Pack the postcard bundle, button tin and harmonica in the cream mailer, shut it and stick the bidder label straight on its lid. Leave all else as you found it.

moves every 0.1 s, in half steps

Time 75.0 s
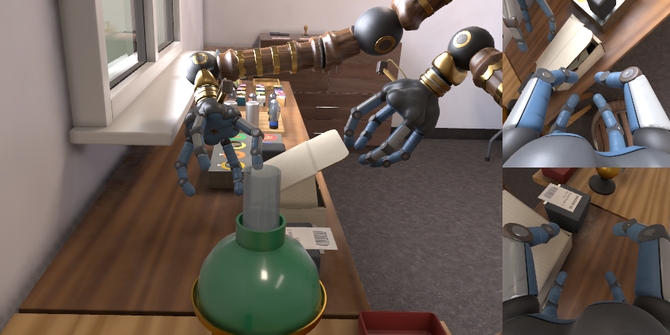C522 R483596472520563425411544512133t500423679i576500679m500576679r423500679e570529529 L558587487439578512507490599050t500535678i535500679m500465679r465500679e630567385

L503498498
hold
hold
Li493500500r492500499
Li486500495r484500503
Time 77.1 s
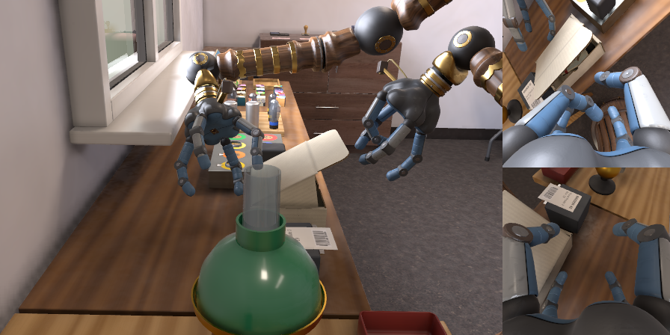C522 R483596472520563425411544512133t500423679i576500679m500576679r423500679e570529529 L558587487439578512508490599050t500535678i475500628m500465679r413500679e630567385

Li498500491
Li500500493
Li500500494
Li501500494
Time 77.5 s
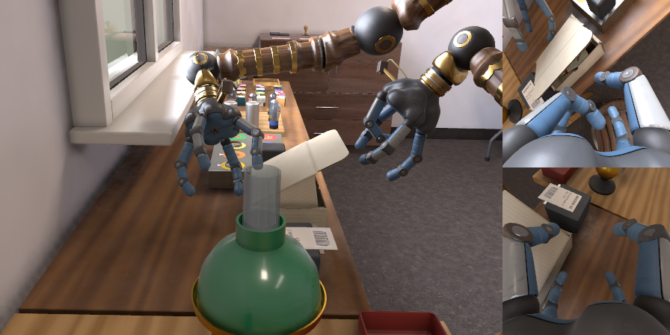C522 R483596472520563425411544512133t500423679i576500679m500576679r423500679e570529529 L558587487439578512508490599050t500535678i474500617m500465679r413500679e630567385

hold
hold
L486502499
L472506500
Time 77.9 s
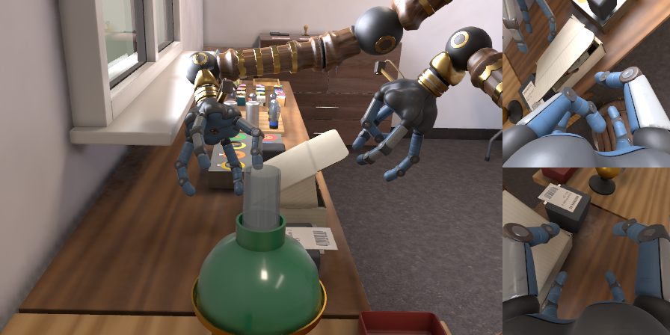C522 R483596472520563425411544512133t500423679i576500679m500576679r423500679e570529529 L557587487439578512508490599050t500535678i474500613m500465679r413500679e629567385

L472506500
R503498498 L476504498
R508500498 L471504498
R513504499 L469506499
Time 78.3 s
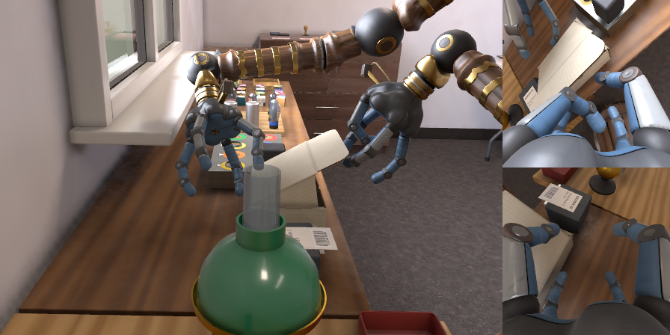C522 R483597472520563425411543512133t500423679i577500679m500576679r423500679e571530529 L549589487439578512508490599050t500535678i474500613m500465679r413500679e628567386

R515506498 L468506500
R515504498 L469506499
R512500500 L476514498
R509500500 L485524497
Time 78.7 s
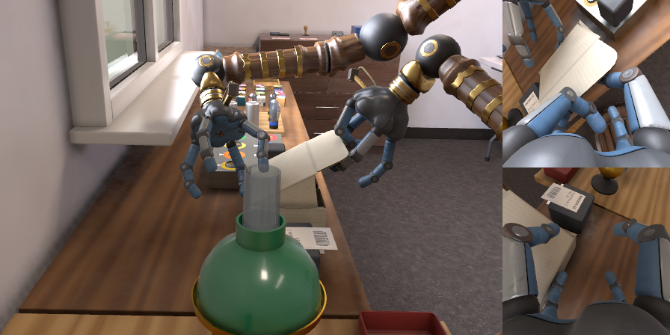C522 R486598472520563425411543513133t500423679i577500679m500576679r423501679e574532530 L543592487439578512508490599050t500535678i474500612m500465679r413500679e626567387

L492530498499500503500
L492534498i501500504
Rr498496500 L486534499501500502500i503500509
L478532498501498502500i504499514
